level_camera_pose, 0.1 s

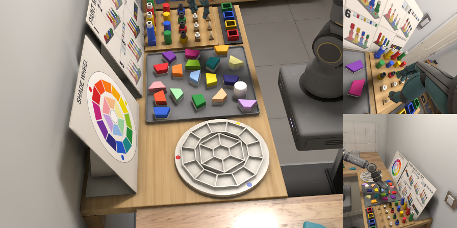R 28 727 1075, 1 100 -1, -62 1 79, 38, tips 13 16 104, 18 65 105, 3 68 105. Base. Camera 865, -6 74 67, 100 8 0
R507682519501600499438501579038t500500500i500500500m500500500 B500500500

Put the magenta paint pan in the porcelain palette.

R502689512500600500478500597038t500500501m500500501
